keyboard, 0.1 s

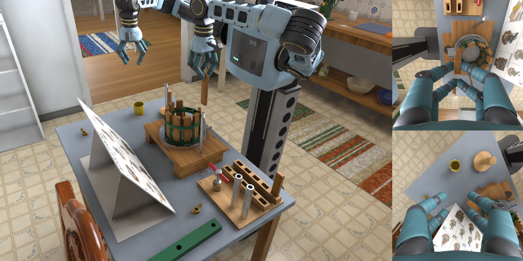R -239 443 1084, 0 100 0, 100 0 -4, 36, tips 19 -26 131, 19 26 131, -19 26 131, -19 -26 131. L 37 408 902, 2 100 0, -83 2 -56, 6, tips 19 11 130, 19 -11 130, -19 -6 129, -19 4 129. Base. Camera 734, 2 59 81, 100 -4 0

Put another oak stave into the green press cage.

L> a2 f13 w2 x6
